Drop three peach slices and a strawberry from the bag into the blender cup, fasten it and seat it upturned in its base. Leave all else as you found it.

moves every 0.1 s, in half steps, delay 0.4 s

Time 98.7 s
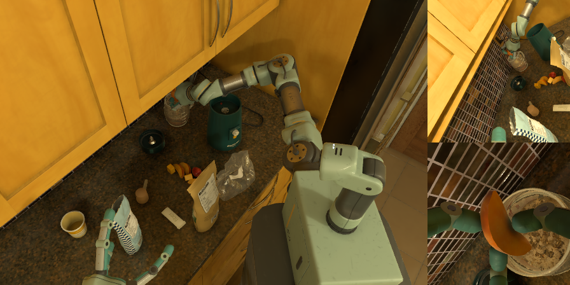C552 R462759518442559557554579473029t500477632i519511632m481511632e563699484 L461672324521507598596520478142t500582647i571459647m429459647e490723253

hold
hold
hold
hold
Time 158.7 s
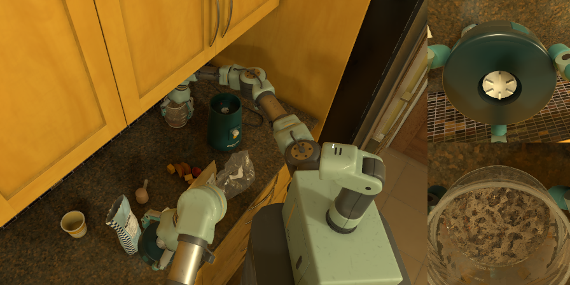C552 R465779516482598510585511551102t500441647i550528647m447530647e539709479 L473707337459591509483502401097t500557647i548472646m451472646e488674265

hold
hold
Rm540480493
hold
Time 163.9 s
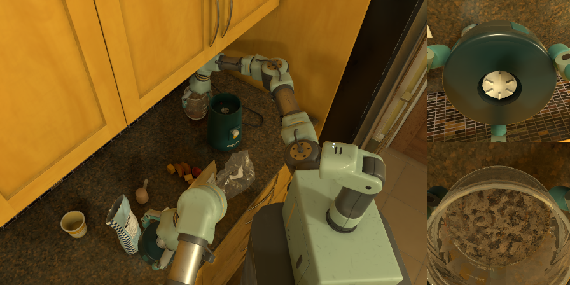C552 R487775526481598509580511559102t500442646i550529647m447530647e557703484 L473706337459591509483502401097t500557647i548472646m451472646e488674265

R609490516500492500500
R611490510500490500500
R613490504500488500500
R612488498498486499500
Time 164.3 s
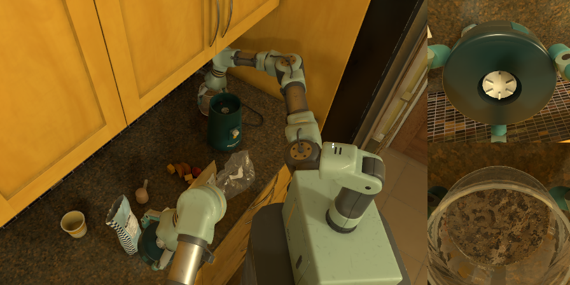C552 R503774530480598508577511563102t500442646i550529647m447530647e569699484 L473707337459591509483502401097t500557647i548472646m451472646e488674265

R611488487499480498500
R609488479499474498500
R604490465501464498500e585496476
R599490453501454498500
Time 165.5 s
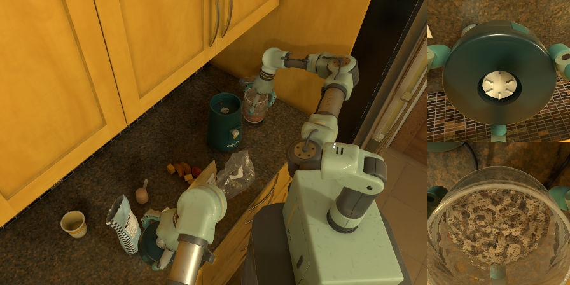C552 R550773517482598497531509594102t500442646i550529647m447530647e609692474 L473706337459591509483502401097t500557647i548472646m451472646e488674265

R514500415499438498500
R506500415498442499500e518508488
R502502422498448499500
R503500433500456500500
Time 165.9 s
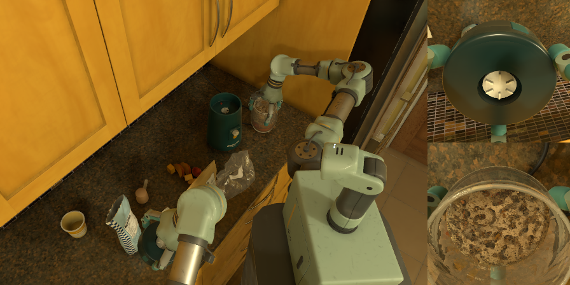C552 R557773505485599491496509600102t500442646i550529647m447530647e619694468 L473707337459591509483502401097t500557647i548472646m451472646e488674265

R503498455500470500500
hold
hold
hold
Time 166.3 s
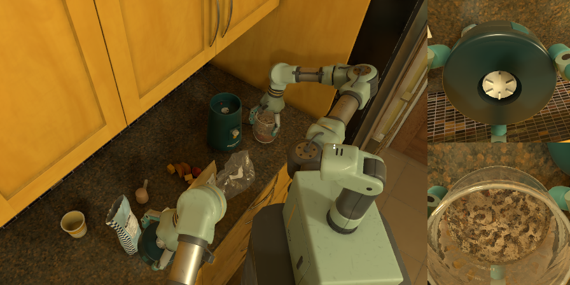C552 R558774490490599486461509592102t500442646i550529647m447530647e623694466 L473707337459591509483502401097t500557647i548472646m451472646e488674265

R501494496
hold
hold
hold
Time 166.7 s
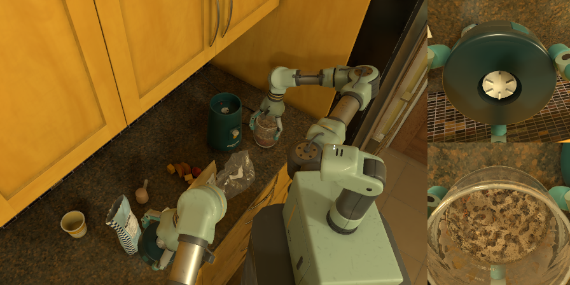C552 R558774486492599485452509587102t500442646i550529647m447530647e623695465 L473706337459591509483502401097t500557647i548472646m451472646e488674265

hold
hold
hold
hold
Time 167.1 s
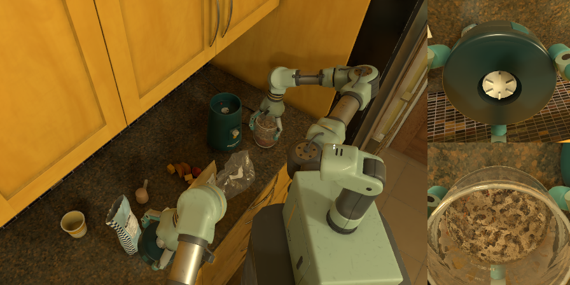C552 R558774486492599485452509587102t500442646i550529647m447530647e623695465 L473707337459591509483502401097t500557647i548472646m451472646e488674265

hold
hold
Lt499470496i463521490m540522489
hold
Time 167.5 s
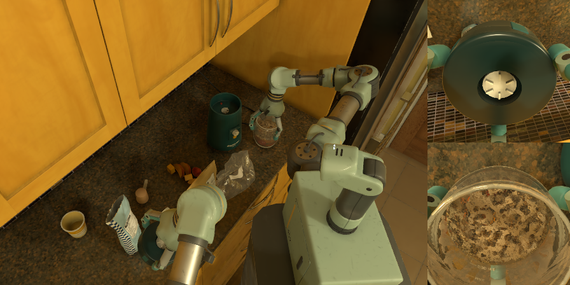C552 R558774486492599485452509587102t500442646i550529647m447530647e623695465 L473707337459591509483502401097t500557647i548472646m451472646e488674265

hold
hold
hold
hold
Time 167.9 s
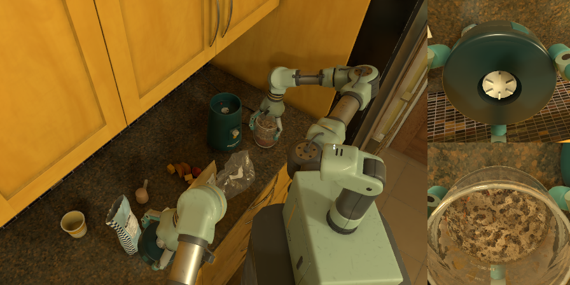C552 R558774486492599485452509587102t500442646i550529647m447530647e623695465 L473707337459591509483502401097t500557647i549472646m451471646e488674265

hold
hold
hold
hold
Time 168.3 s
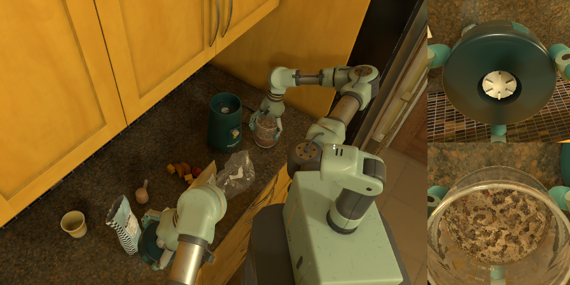C552 R558774486492599485452509587102t500442646i550529647m447530647e623695465 L473707337459591509483502401097t500557647i549472646m452471646e488674265

hold
hold
hold
R502494499
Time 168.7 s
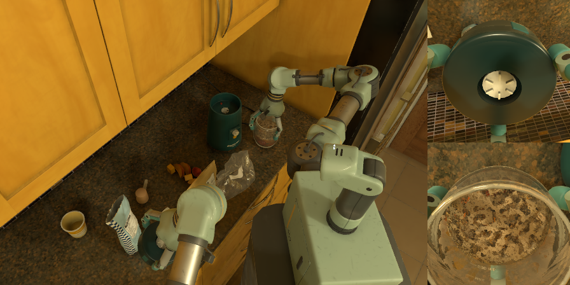C552 R558774486492599485452509587102t500442646i550529647m447530647e623695465 L473707337459591509483502401097t500557647i549472646m452471646e488674265

R502500499499500502500
R502506499
R502512499
R502514499499498502500
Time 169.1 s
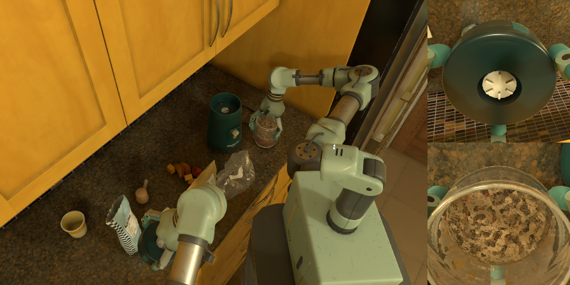C552 R558774486492599485452509587102t500442646i550529647m447530647e623695465 L473707337459591509483502401097t500557647i549472646m452471646e488674265

R502514499498500501500 Lt499470496i463519490m539523489
R502512499497500503500e497522503
R502508499
hold
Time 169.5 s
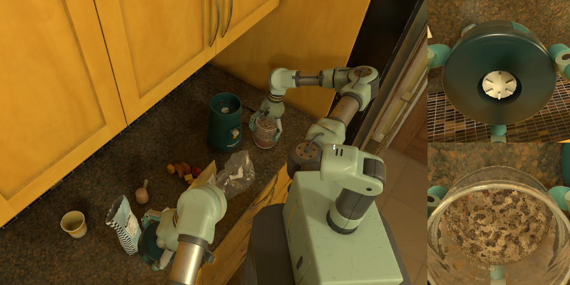C552 R558776486491598485452509587102t500442646i550529647m447530647e623696465 L473707337459591509483502401097t500557647i549472646m452471646e488674265

hold
hold
hold
hold
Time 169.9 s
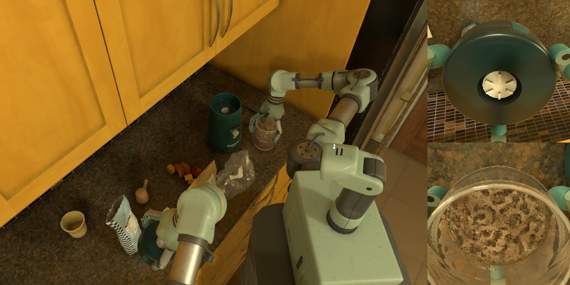C552 R558779486490598483452510587102t500442646i550529647m447530647e624698465 L473706337459591509483502401097t500557647i548472646m451472646e488674265

hold
hold
hold
hold
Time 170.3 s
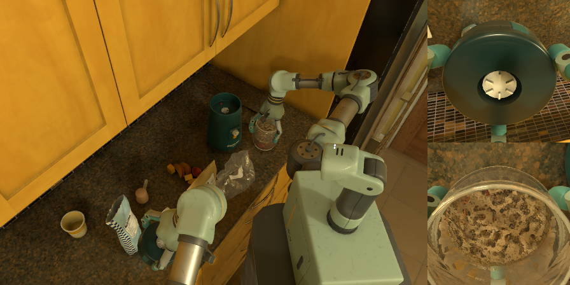C552 R558779486490598483452510587102t500442646i550529647m447530647e624699465 L473707337459591509483502401097t500557647i548472646m451472646e488674265

hold
R503498497t500531496
Rt500523500i468481496m533482497
Rt500500504i493496504m508496504
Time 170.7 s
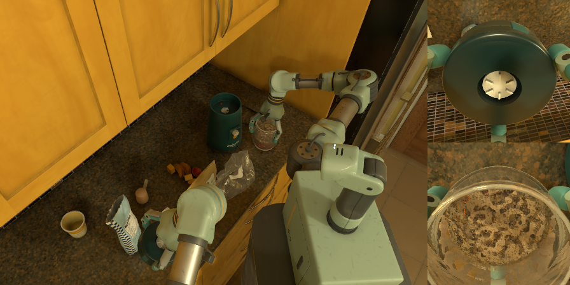C552 R558779486490598483452510587102t500442646i550529647m447530647e624699465 L473707337459591509483502401097t500557647i548472646m451472646e488674265

R502496499t500480501i513508502m488508501
Rt500476499i521512499m483511499
Rt500481497i522513496m482511497
Ri511506497m491505498
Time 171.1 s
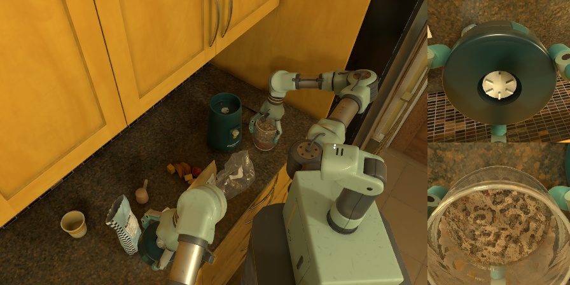C552 R558779486490598483452510587102t500442647i550529647m447530647e624699465 L473706337459591509483502401097t500557647i548472646m451472646e488674265

Rt500499499i502501499m498501499
hold
hold
hold
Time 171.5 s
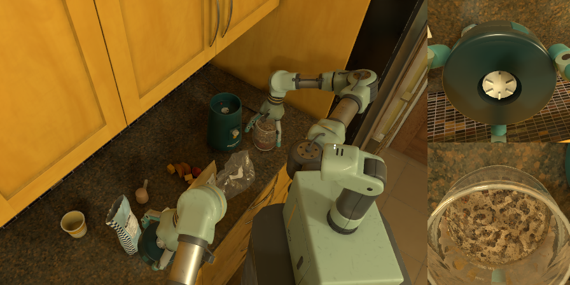C552 R558779486490598483452510587142t500418647i571541647m429541647e624699465 L473707337459591509483502401097t500557647i548472646m451472646e488674265

R503496497
hold
hold
R502494499
